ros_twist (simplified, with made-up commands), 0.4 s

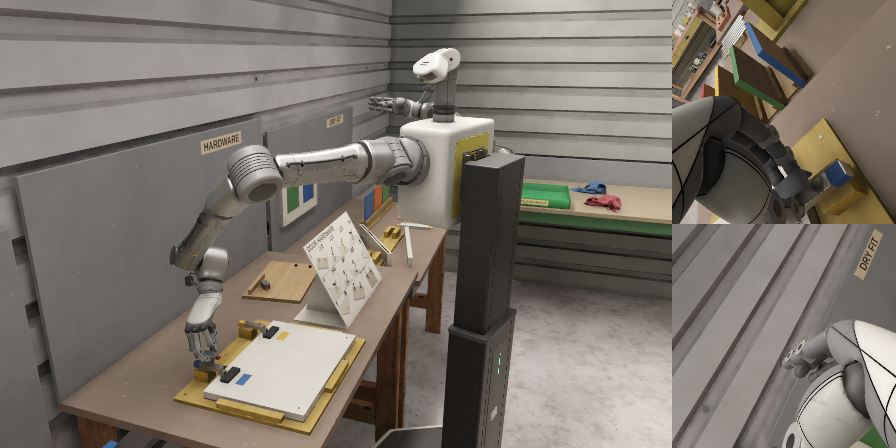R 535 -382 621, 63 77 11, 78 -62 -4, 104, tips 9 -10 133, 25 112 135, 7 113 135, -11 113 131. L 328 668 87, -23 -10 -97, 35 -94 2, 17, tips 16 -34 134, 26 -66 136, 7 -68 135, -12 -47 60. Base. Camera -648 1398 809, 59 -75 -31, -79 -61 0

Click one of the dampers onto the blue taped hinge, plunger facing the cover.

right_twist: {linear: {x: 0.001, y: 0.000, z: 0.000}, angular: {x: 0.00, y: 0.00, z: 0.00}}
right_gripper: {position: 0.104}
right_thumb: {thumb_x: 0.000, thumb_y: 0.000, thumb_z: 0.000}
right_index: {index_x: 0.000, index_y: 0.000, index_z: 0.000}
right_middle: {middle_x: 0.000, middle_y: 0.000, middle_z: 0.000}
right_ring: {ring_x: 0.000, ring_y: 0.000, ring_z: 0.000}
left_twist: {linear: {x: 0.002, y: 0.003, z: -0.021}, angular: {x: 0.17, y: -0.02, z: -0.03}}
left_gripper: {position: 0.002}
left_thumb: {thumb_x: 0.000, thumb_y: 0.000, thumb_z: 0.000}
left_index: {index_x: 0.000, index_y: 0.000, index_z: 0.000}
left_middle: {middle_x: 0.000, middle_y: 0.000, middle_z: 0.000}
left_ring: {ring_x: 0.000, ring_y: 0.000, ring_z: 0.000}
cmd_vel: {linear: {x: 0.000, y: 0.000}, angular: {z: 0.000}}
